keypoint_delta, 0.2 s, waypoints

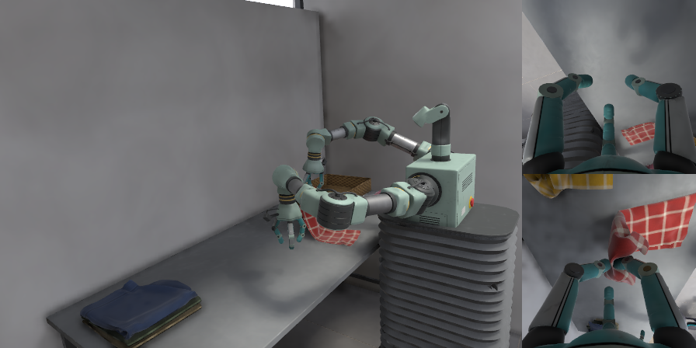R 192 500 1676, -12 99 9, 30 12 -95, 34, tips 0 -5 144, 10 9 146, -50 29 147. L 59 563 1264, 0 100 1, -88 0 48, 55, tips 0 35 147, 31 -18 146, -31 -18 146. Base. Camera 1492, -2 24 97, 100 8 0

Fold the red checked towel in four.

R485520510504502487496498513t500507496i488490493m500500500 L500500500503500497496500503t500500500i500500500m500500500 B500500500
